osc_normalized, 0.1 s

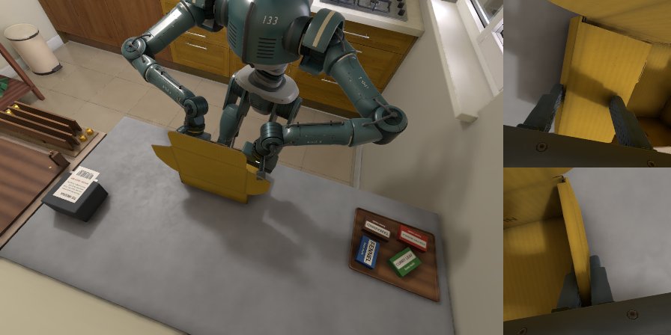R 462 -17 38, 39 8 -92, 25 -97 2, 9. L 407 196 82, 6 -22 -97, 24 -94 23, 58. Base. Camera 804 386 762, -51 -24 -83, -52 85 8

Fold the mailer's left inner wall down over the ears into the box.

[0.000, 0.000, 0.000, 0.000, 0.000, 0.000, 0.87, 0.003, 0.010, -0.069, 0.112, 0.028, -0.001, 0.09, 0.000, 0.000, 0.000]
